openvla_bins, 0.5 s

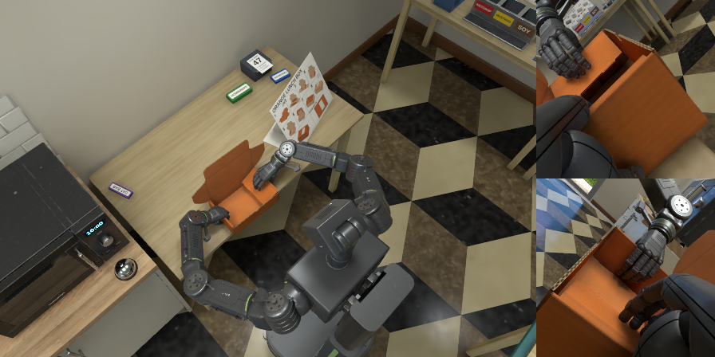R -16 31 1805, -19 60 78, -78 39 -49, 48, tips 13 9 105, 17 68 105, 3 71 105, -10 68 103, -23 66 92. L -185 178 1775, 14 38 91, -76 63 -15, 5, tips 13 -32 103, 17 -49 104, 3 -49 104, -11 -49 102, -23 -51 91. Base. Camera 2437, -2 -48 -87

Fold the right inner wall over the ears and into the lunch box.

129 129 137 145 140 107 112 128 130 127 128 126 127 128 127 128 128 128 128 128 126 128 128 128 128 128 128 128 2 128 128 128 128 128 128 128 128 128 128 128 128 128 126 128 128 128 128
